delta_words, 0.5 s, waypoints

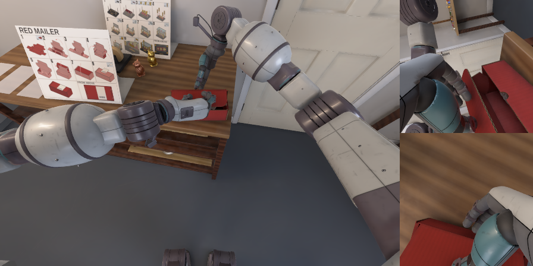R -7 466 554, -37 64 -67, 2 73 68, 63, tips 21 16 154, 30 100 155, 6 100 154. L -12 409 414, 9 39 92, -100 0 9, 31, tips 21 -33 153, 29 -84 155, 6 -84 155. Base. Camera 1343, 0 84 54, 100 0 0

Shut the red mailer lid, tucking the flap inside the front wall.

R right 0 close 1t500500500i500500500 L right 1 down 30 away 13 tipaway 6 ccw 4 close 1t500500500i501501500m500500500 B500500500
